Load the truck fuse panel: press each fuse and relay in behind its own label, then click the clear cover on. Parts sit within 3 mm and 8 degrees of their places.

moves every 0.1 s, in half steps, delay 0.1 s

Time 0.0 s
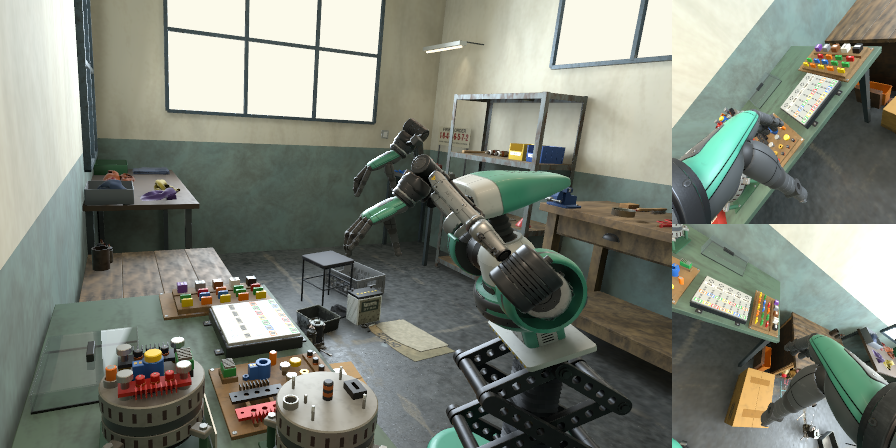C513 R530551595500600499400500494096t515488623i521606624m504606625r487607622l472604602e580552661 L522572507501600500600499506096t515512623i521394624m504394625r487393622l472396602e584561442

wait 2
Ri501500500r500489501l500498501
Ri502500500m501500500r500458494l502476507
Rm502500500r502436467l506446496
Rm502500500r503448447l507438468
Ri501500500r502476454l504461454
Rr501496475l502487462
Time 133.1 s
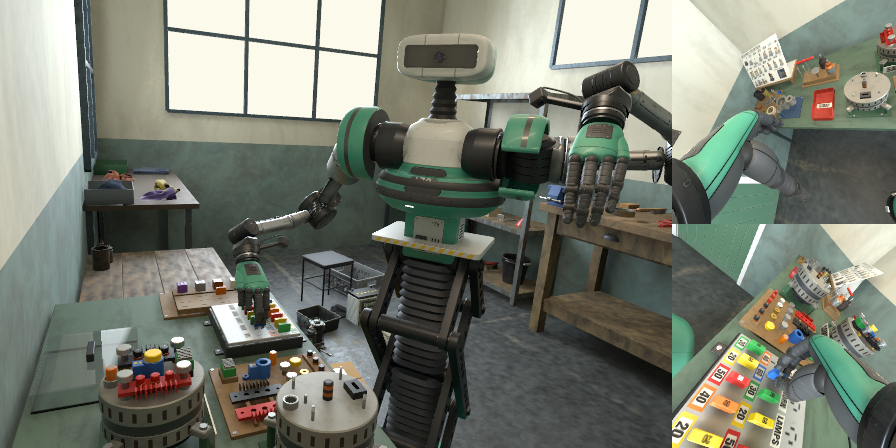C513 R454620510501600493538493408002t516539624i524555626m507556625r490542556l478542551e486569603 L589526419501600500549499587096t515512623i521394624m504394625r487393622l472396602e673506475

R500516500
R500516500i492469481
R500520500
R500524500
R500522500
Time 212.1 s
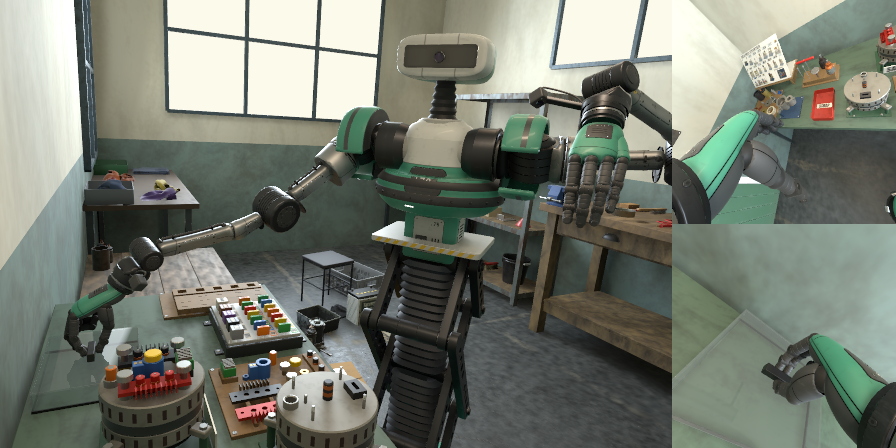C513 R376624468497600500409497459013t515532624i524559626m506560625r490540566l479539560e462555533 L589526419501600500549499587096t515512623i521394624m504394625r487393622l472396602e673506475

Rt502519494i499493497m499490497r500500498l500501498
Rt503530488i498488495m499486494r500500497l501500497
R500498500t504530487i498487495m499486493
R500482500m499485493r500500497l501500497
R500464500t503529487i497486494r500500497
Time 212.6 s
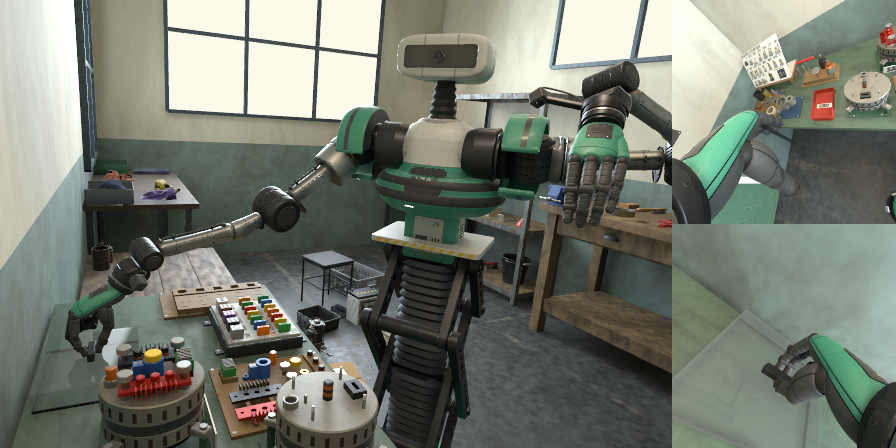C513 R377623468497600500409498459008t516535624i524558625m507558625r490540563l479539557e462556533 L589526419501600500549499587096t515512623i521394624m504394625r487393622l472396602e673506475

R500440500m499485492l500500497
R506426503r500500497l500500498
R512416507
R526422519r500501497l500501498
R550448538
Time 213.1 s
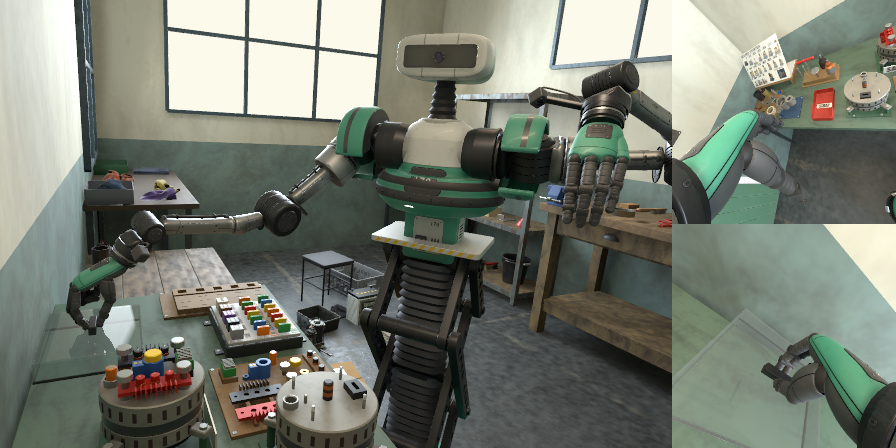C513 R378607469497600500409497459008t516535624i524558625m508558625r491540559l479539554e462559537 L589526419501600500549499587096t515512623i521394624m504394625r487393622l472396602e673506475

R573478558500500497500
R587496569r499501499l500501499
R590498572502498496500
R591500571
R590502572502500496500t503529487r500501499l500501499
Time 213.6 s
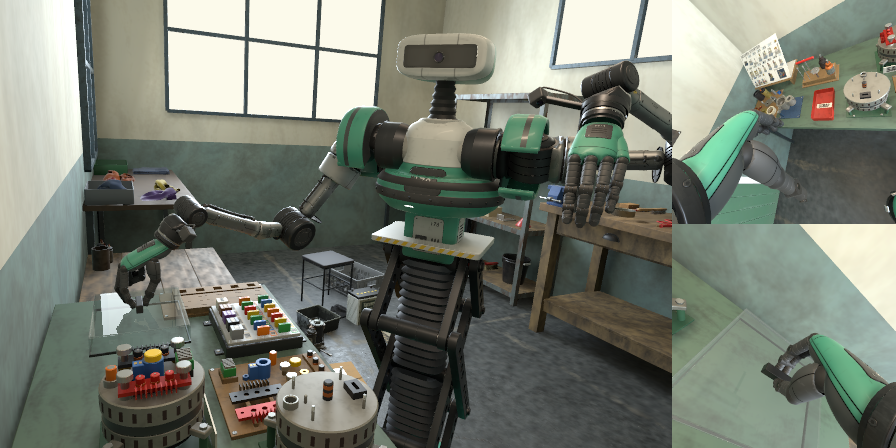C513 R397602485497600500409498459008t516535624i524558625m508558625r490541557l478541552e471573556 L589526419501600500549499587096t515512623i521394624m504394625r487393622l472396602e673506475

R590502572500500494500e554526584
R587502572
R587500572
R588502574502500496500
R588500571
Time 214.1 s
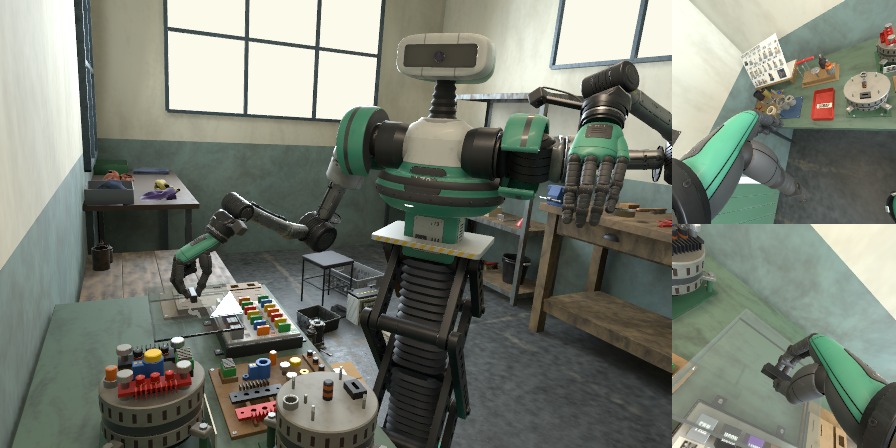C513 R419602503499600500409499459008t516535624i524558625m508558625r490542556l478542551e487580577 L589526419501600500549499587096t515512623i521394624m504394625r487393622l472396602e673506475

R588500571500500494500
R585500571
R581502569
R569510559e566472570
R552518544500502497500e537464569
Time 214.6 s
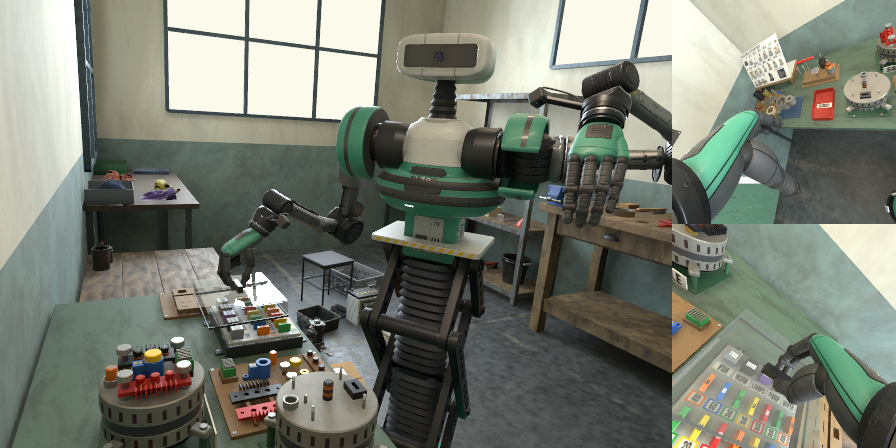C513 R442602521501600500409501458008t516535624i524558625m508558625r490542556l478542551e507578597 L589526419501600500549499587096t515512623i521394624m504394625r487393622l472396602e673506475

R530530524i498487495m497484492r500501499e517472547
R512534510
R503528503
R500512500
R500502500
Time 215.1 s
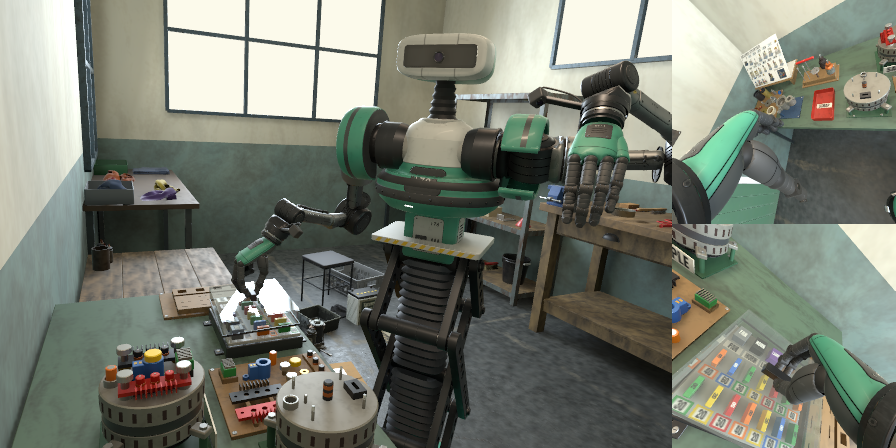C513 R447609526502600501409502459008t516535624i524558625m506557625r490543556l478542551e514573607 L589526419501600500549499587096t515512623i521394624m504394625r487393622l472396602e673506475

hold
hold
hold
hold
R500500500500496500500
R500502500499492501500
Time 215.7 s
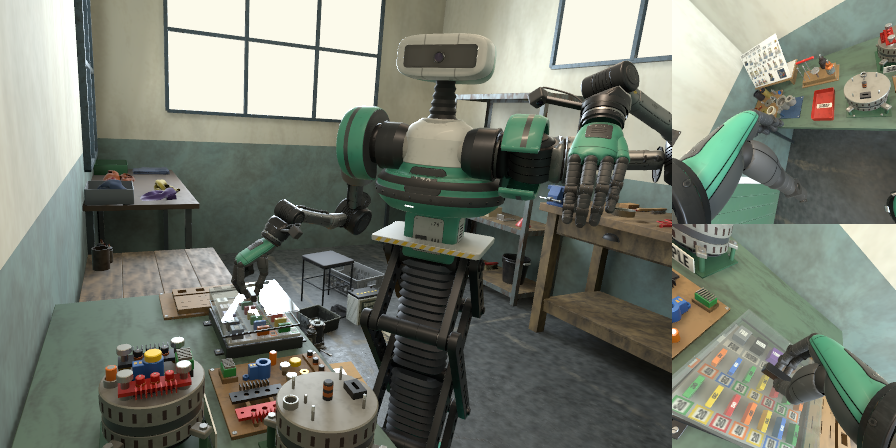C513 R447609526502600501409502459008t516535624i524558625m506557625r490543555l478542551e514573607 L589526419501600500549499587096t515512623i521394624m504394625r487393622l472396602e673506475

R500506500500492503500
R500506500
R500506500
R500506500
R504506499
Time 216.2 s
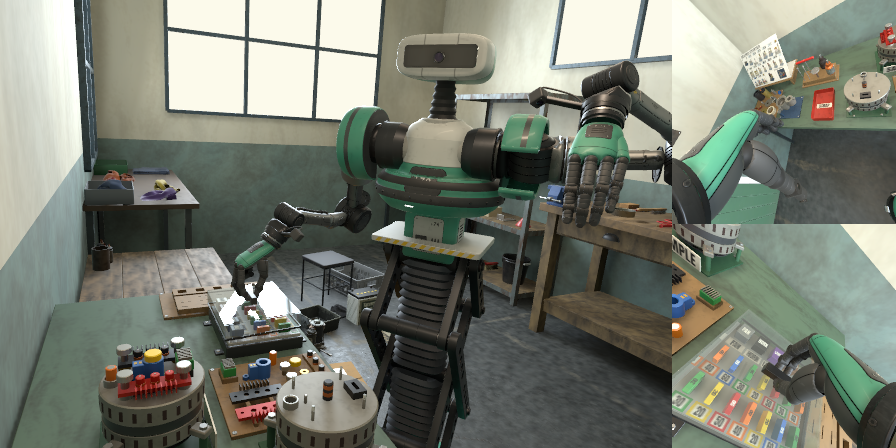C513 R447611526501600501411501455008t516535624i524558625m506557625r490543555l478542551e514572608 L589526419501600500549499587096t515512623i521394624m504394625r487393622l472396602e673506475

R509502497
R510500496
R509502497500500503500
R507504499500500506500
R504506499501500507500
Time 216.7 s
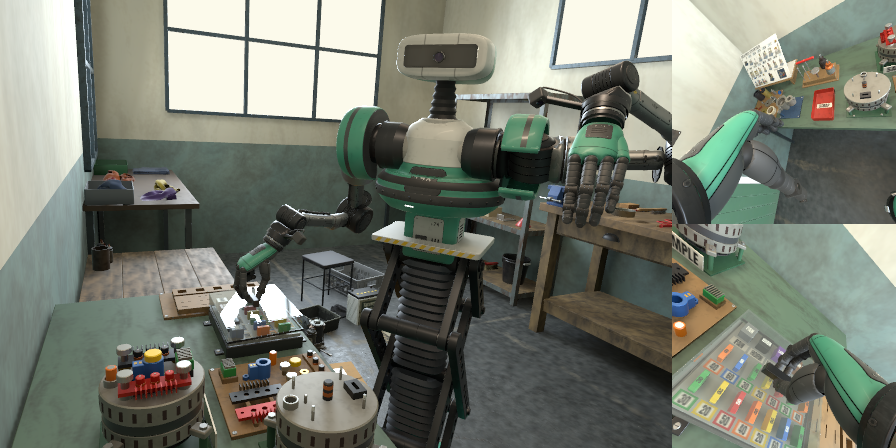C513 R449613525499600501411500455008t516535624i524558625m506557625r490543555l478542551e516571608 L589526419501600500549499587096t515512623i521394624m504394625r487393622l472396602e673506475

R503508500501500507500
R500510500501500504500
R500510500
R500510500
R500514500
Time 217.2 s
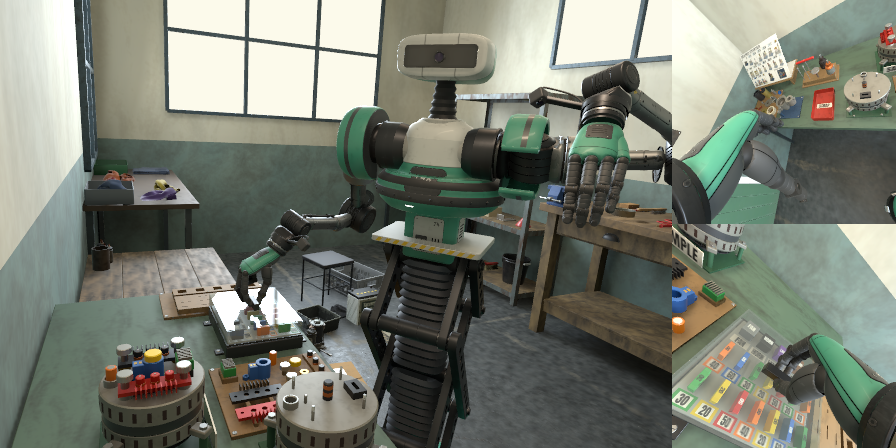C513 R449614525495600502411496455008t516535624i524558625m505557625r490543555l478542551e518571608 L589526419501600500549499587096t515512623i521394624m504394625r487393622l472396602e673506475

R500518500e494496505
R500522500e488494508
R500528503501500499500e491496508
R500530503m500486493e500500503
R500530503e503502500
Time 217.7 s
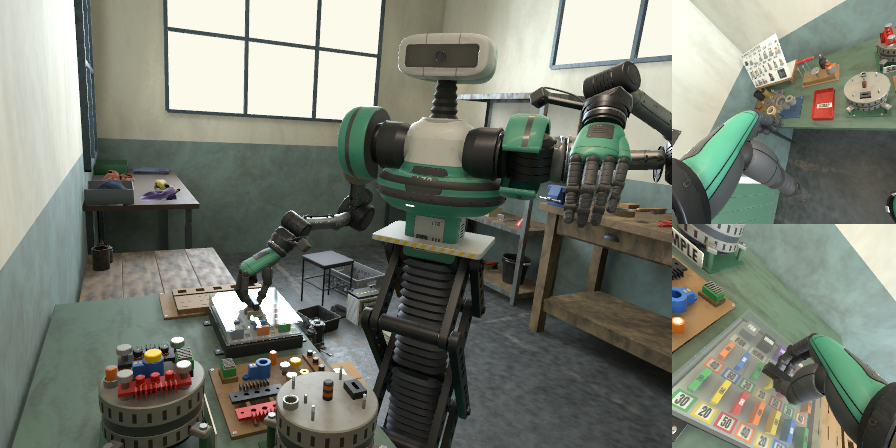C513 R449615525494600501411495455008t515535624i524558625m505557625r490543555l478542551e516570609 L589526419501600500549500587096t515512623i521394624m504394625r487393622l472396602e673506476

Re504500499
hold
hold
R500534500
R500536500
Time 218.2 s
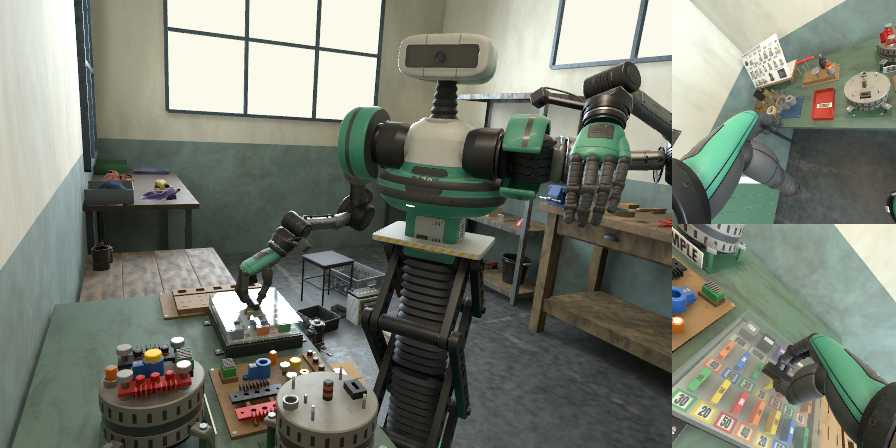C513 R449615525494600501411495455008t516535624i524558625m507557625r490543555l478542551e516570609 L589526419501600500549500587096t515512623i521394624m504394625r487393622l472396602e673506475

hold
hold
hold
R500518500
R500504500t502523491i498490496m498490495
R500502500t500508498i499496499m499496499
